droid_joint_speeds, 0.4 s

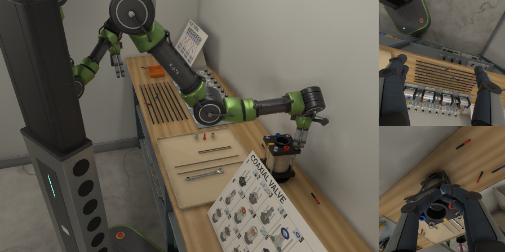R joints 47 29 70 37 -85 109, 521 -603 1048, -1 0 -100, -91 -42 1, 0, tips 0 -9 145, 12 6 145, -12 6 146. L joints 7 -6 131 -34 -99 -135, 414 319 1136, 0 0 -100, 42 91 0, 126, tips 0 75 145, 12 -74 147, -12 -74 147. Torso joints 830. Base. Camera -518 -900 1780, 65 52 -55, 63 -78 1

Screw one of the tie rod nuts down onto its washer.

[-0.04, -0.09, 0.20, -0.29, 0.23, 0.62, 0.97, 0.000, 0.000, 0.000, 0.000, 0.013, 0.006, 0.000, 0.009, 0.005, 0.00, 0.00, 0.00, 0.00, 0.00, 0.00, 0.00, 0.000, 0.000, 0.000, 0.000, 0.000, 0.000, 0.000, 0.000, 0.000, 0.000, 0.000, 0.000, 0.000]
